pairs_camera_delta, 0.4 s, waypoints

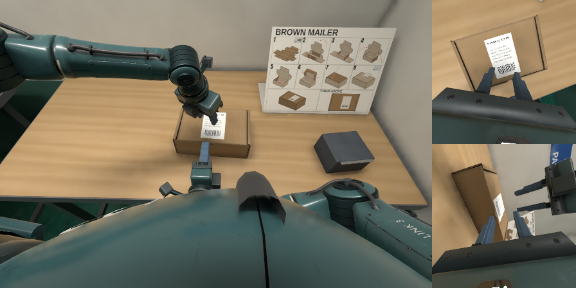R -29 23 558, 4 -74 67, 0 -67 -74, 40. L -26 -79 582, 18 35 92, 82 46 -33, 40. Base. Head 9 54. Camera 578, 0 -59 -81

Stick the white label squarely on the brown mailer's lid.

R: position x=+23 y=-12 z=-46 rotation rx=+0.2 ry=+0.3 rz=+0.1 | L: position x=-66 y=-18 z=-62 rotation rx=-0.5 ry=+0.3 rz=+0.4 | base forward=+0 left=+0 turn_left=+0.0
